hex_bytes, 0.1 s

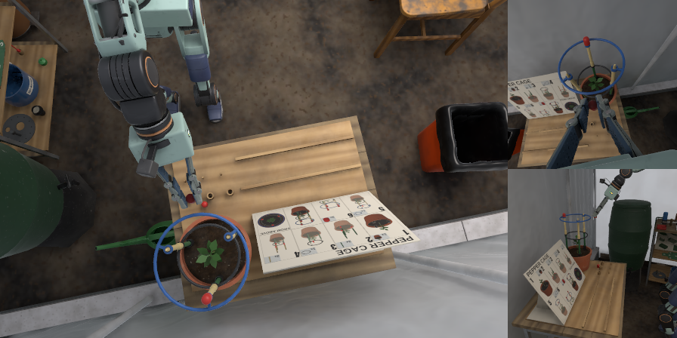R -135 685 59, 17 81 -56, -96 0 -29, 19. Base. Camera 1097, 0 99 17, 100 0 0

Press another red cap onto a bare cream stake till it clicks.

8DC8A97EA7ED80881FFFF800800800
